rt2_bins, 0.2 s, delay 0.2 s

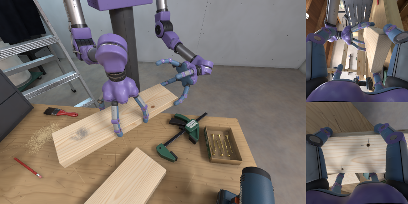R 559 -317 827, 4 -3 -100, 74 67 1, 175, tips 0 -103 180, 93 -20 180, -12 92 182, -98 16 180. L 556 -82 888, -2 -100 6, -71 -2 -71, 181, tips 0 107 177, 94 0 181, 0 -94 181, -107 -7 177. Camera 949 -453 1281, -58 42 -70, 60 80 -1

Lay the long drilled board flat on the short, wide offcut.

0 156 117 127 128 128 136 45 128 128 128 128 128 128 128 128 128 128 127 128 148 116 127 128 127 136 54 128 120 130 115 128 130 128 141 130 141 130 130
